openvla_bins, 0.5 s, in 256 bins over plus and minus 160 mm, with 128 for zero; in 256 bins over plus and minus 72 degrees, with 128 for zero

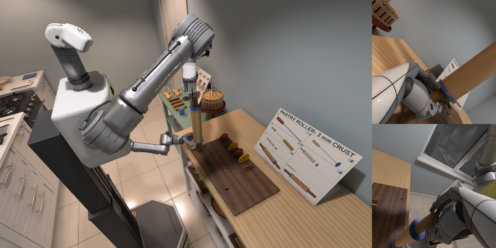R 39 -154 919, 10 77 63, -14 64 -76, 39, tips 14 23 134, 26 78 135, 7 79 135, -11 43 72. L 77 122 1153, 67 41 -62, -73 50 -46, 24, tips 15 -27 134, 24 -68 135, 6 -68 134, -11 -68 132. Base. Camera 1752, -10 -77 -63

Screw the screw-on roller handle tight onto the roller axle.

130 128 128 128 128 128 67 129 133 128 128 123 128 128 123 128 128 128 128 128 128 128 128 128 128 24 128 128 128 128 128 128 128 128 128 128 128 128 128 128 128
